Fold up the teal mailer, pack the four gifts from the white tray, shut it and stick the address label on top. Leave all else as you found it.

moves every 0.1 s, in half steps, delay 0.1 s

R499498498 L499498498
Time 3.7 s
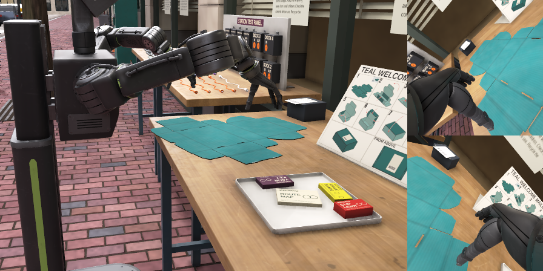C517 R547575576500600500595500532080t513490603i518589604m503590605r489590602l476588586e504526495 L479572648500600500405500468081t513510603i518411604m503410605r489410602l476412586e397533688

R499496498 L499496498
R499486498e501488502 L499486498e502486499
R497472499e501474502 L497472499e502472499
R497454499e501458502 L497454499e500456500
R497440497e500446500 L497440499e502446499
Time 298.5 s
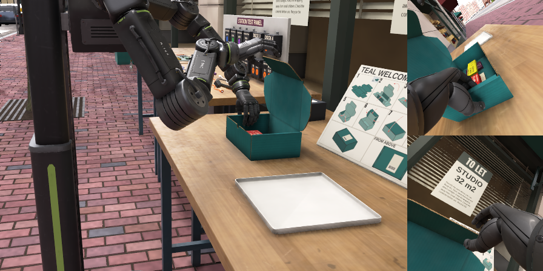C517 R550537569576557531560420500034t513516604i517563605m503563605r489564602l477565592e489554483 L536597610498599484459514590025t512481604i518444605m503442606r489441602l477438592e479505654

hold
R499500489504500505500
R500500471509496516500 L499494498m501500500
R501502449517490527500 L499492498
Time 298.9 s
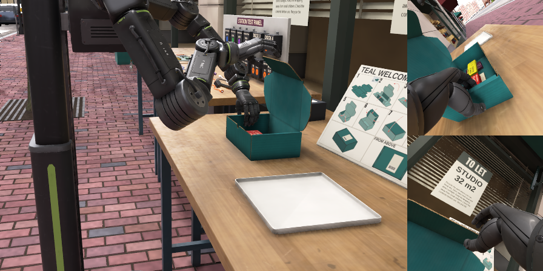C517 R550538568575558532561421499034t513516604i517563605m503563605r489564602l477565592e489554483 L536597610498599484459514590031t512483604i518439605m503439606r489439602l477436592e479505654

R506508431523486536500 L497486499e494500507
R509512423526484539500 L497478497
R513514422527482540500e492450396 L497460497
R515516423527482540500e491438394 L498440501500498500500
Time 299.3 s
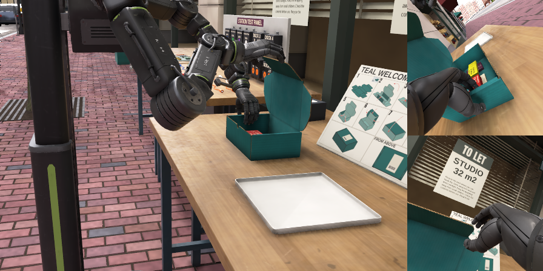C517 R551539559561566544574433495034t513516604i517563605m503563605r489564602l477565592e487551473 L536595610498599484459514590031t512482604i518439605m504439606r489439602l477436592e479505655

R515516423527482540500e491430394 L497424503499492503500e485448525
R517518422527484540500e487424398 L496422511499484507500e479448527
R515518421529484540500e485418404 L493436519497474512500e474458529
R515518423527484540500 L492452526497464517500e475468527
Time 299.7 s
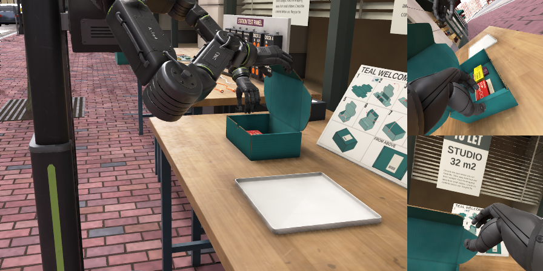C517 R553543547542569559587452495034t513516604i517563605m503563605r489564602l477565592e485541456 L536584610497599484454513588031t512482604i518439605m504439606r489439602l477436592e477497658

R515518423527482540500 L489468529497458521500e477472522
R519518426529482540500 L490476531495454522500e475478522
R523522430531484539500 L490478531495454522500e478476519
R528530437534486535500t500501500i500499500r500498500l500499500 L488482532495454522500e475480518
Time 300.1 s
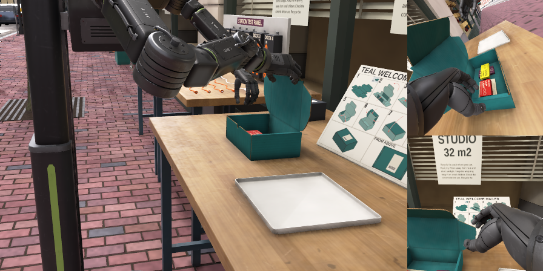C517 R555546536520566572596472498034t513516604i517563605m503563605r489564602l477565592e483526443 L535579615490598480435509575031t512482604i518439605m504439606r489439602l477436592e473492662

R538534448537488534500t500506499i500496499m500498499 L489480534497454521500e479480516
R548540461542492529500t500501500i500499500m500499500 L489482534495454522500e475482518
R561546479544498524500t500506500i500497500m500498500 L489480534495452522500e482476513
R570552495546504519500t500498501i500501501m500500501 L492480535492452521500i500499500r500499500
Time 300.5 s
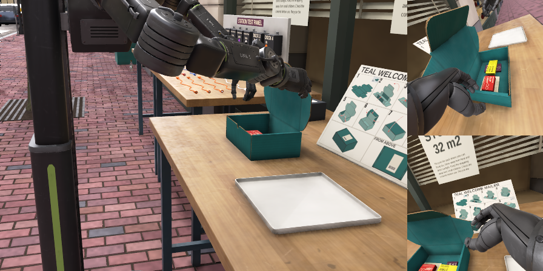C517 R560551529504552585600490502030t513519604i517561605m503562605r489562602l477564592e484516438 L533576620484595475418502557031t512482604i518439605m504439606r489439602l477436592e469489665

R576556507546506514500 L496480535489454518500
R573556515542508510500 L502480534482456515500
R558546517534506507500 L508482532475458512500
R541536517526504504500 L514482531470460507500
